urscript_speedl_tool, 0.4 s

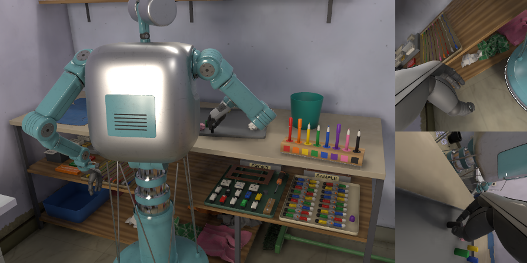R 46 662 1665, -30 87 39, -80 -1 -60, 2, tips 15 34 124, 16 59 125, 7 44 67. L -516 892 1494, -5 97 -25, -19 -26 -95, 46, tips 15 -16 124, 21 -77 125, 4 -77 125. Base. Camera 1456, -1 38 93, 100 4 0

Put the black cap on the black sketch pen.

speedl(in_tool([-0.027, -0.009, -0.081, 0.06, 0.00, 0.07]), a=5) # right
rq_move(255) # right
set_thumb([0.000, 0.000, 0.000]) # right
set_index([0.000, 0.000, 0.000]) # right
set_middle([0.000, 0.000, -0.008]) # right
speedl(in_tool([0.000, 0.000, 0.000, 0.00, 0.00, 0.00]), a=5) # left
rq_move(132) # left
set_thumb([0.000, 0.000, 0.000]) # left
set_index([0.000, 0.000, 0.000]) # left
set_middle([0.000, 0.000, 0.000]) # left
set_base([0.000, 0.000, 0.000])
